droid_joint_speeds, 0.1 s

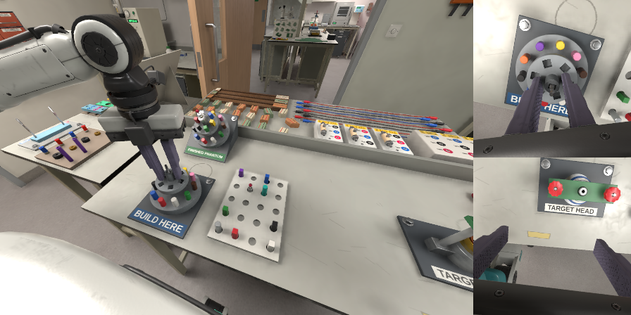R joints 132 67 -94 111 -60 116 -129, 338 -324 203, 0 0 -100, 0 -100 0, 128. L joints 109 69 -85 129 109 -103 88, 326 277 89, 0 0 -100, 44 -90 0, 29. Torso joints 307. Base. Head 21 43. Camera 147 30 382, 68 27 -68, 36 -93 0

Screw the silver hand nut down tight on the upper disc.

[0.00, 0.01, 0.00, 0.00, 0.00, 0.00, 0.00, 0.00, 0.09, -0.05, 0.08, -0.13, 0.12, -0.14, -0.04, 0.77, 0.001, 0.000, 0.000, 0.00, 0.00, 0.00]
